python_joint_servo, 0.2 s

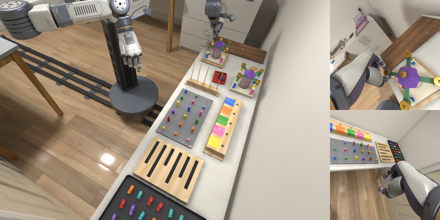R joints 97 54 -92 130 -121 91 -89, 485 -193 1010, 0 0 -100, 97 -26 0, 17, tips 15 24 125, 15 69 126, 6 43 74, -10 40 66, -22 39 60. L joints 97 62 -110 116 74 -111 159, 430 384 918, 0 0 -100, 28 -96 0, 6, tips 16 -32 124, 16 -62 125, 7 -44 68, -10 -40 61, -21 -39 55. Torso joints 675. Base. Camera 1014 -471 1517, -44 38 -81, 61 79 4
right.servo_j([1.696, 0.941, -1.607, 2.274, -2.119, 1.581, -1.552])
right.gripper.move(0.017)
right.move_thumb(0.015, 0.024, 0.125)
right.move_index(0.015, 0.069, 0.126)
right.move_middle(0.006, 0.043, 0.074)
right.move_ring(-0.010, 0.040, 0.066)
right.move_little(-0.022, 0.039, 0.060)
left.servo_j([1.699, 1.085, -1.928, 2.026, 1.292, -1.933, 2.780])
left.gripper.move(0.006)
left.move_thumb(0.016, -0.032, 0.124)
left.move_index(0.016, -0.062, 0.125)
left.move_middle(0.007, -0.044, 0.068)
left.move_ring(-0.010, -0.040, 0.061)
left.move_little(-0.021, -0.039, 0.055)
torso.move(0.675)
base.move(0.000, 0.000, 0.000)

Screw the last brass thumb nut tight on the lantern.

right.gripper.move(0.018)
right.move_ring(-0.010, 0.041, 0.066)
right.move_little(-0.021, 0.039, 0.059)
left.gripper.move(0.000)
left.move_thumb(0.016, -0.046, 0.119)
left.move_index(0.018, -0.047, 0.120)
left.move_middle(0.007, -0.044, 0.066)
left.move_ring(-0.010, -0.041, 0.058)
left.move_little(-0.021, -0.039, 0.054)
